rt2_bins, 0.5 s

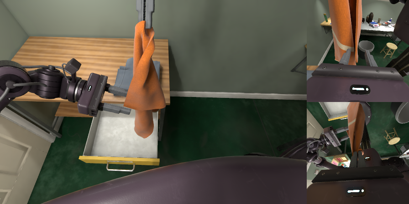R 409 -73 1411, -49 18 -85, -36 -93 2, 3. L 368 -4 1205, -32 -89 -32, -94 34 0, 45. Base. Head -14 57. Camera 124 -16 1575, 52 -13 -84, -25 -97 0

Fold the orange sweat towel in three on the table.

0 128 128 128 128 128 128 249 128 128 128 128 128 128 152 128 128 128 128 128
